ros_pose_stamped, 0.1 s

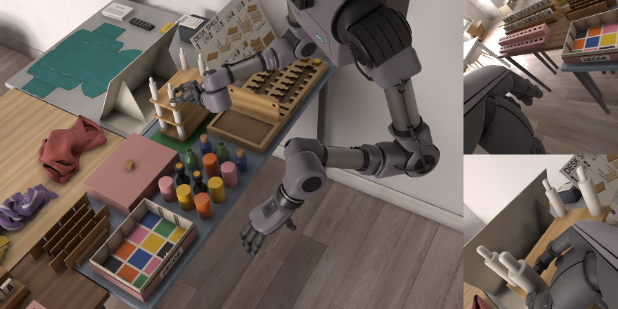R 391 -401 227, 81 -40 -42, -49 -87 -12, 8, tips 14 31 124, 22 63 125, 5 45 63, -12 43 56, -28 41 51. L 333 301 322, -6 7 -100, -99 13 7, 96, tips 15 12 123, 26 -105 124, 5 -106 125, -16 -106 122, -40 -102 103. Base. Camera 564 931 1377, -17 -65 -75, -93 35 -9
right_pose: {position: {x: 0.3907, y: -0.4010, z: 0.2267}, orientation: {x: 0.807, y: -0.244, z: 0.531, w: 0.085}}
right_gripper: {position: 0.0079}
right_thumb: {thumb_x: 0.0143, thumb_y: 0.0307, thumb_z: 0.1240}
right_index: {index_x: 0.0218, index_y: 0.0626, index_z: 0.1253}
right_middle: {middle_x: 0.0050, middle_y: 0.0446, middle_z: 0.0629}
right_ring: {ring_x: -0.0118, ring_y: 0.0432, ring_z: 0.0555}
right_little: {little_x: -0.0278, little_y: 0.0406, little_z: 0.0508}
left_pose: {position: {x: 0.3334, y: 0.3006, z: 0.3218}, orientation: {x: -0.659, y: 0.751, z: 0.047, w: 0.001}}
left_gripper: {position: 0.0960}
left_thumb: {thumb_x: 0.0150, thumb_y: 0.0120, thumb_z: 0.1231}
left_index: {index_x: 0.0259, index_y: -0.1054, index_z: 0.1244}
left_middle: {middle_x: 0.0050, middle_y: -0.1062, middle_z: 0.1253}
left_ring: {ring_x: -0.0161, ring_y: -0.1063, ring_z: 0.1217}
left_little: {little_x: -0.0397, little_y: -0.1020, little_z: 0.1032}
base: {forward: 0.0000, left: 0.0000, turn_left: 0.000}

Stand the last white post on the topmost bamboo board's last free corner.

right_pose: {position: {x: 0.3908, y: -0.4011, z: 0.2215}, orientation: {x: 0.807, y: -0.245, z: 0.531, w: 0.085}}
right_gripper: {position: 0.0000}
right_thumb: {thumb_x: 0.0192, thumb_y: 0.0516, thumb_z: 0.1170}
right_index: {index_x: 0.0199, index_y: 0.0432, index_z: 0.1179}
right_middle: {middle_x: 0.0050, middle_y: 0.0443, middle_z: 0.0634}
right_ring: {ring_x: -0.0116, ring_y: 0.0433, ring_z: 0.0556}
right_little: {little_x: -0.0277, little_y: 0.0407, little_z: 0.0509}
left_thumb: {thumb_x: 0.0150, thumb_y: 0.0119, thumb_z: 0.1231}
base: {forward: -0.0001, left: -0.0001, turn_left: 0.001}
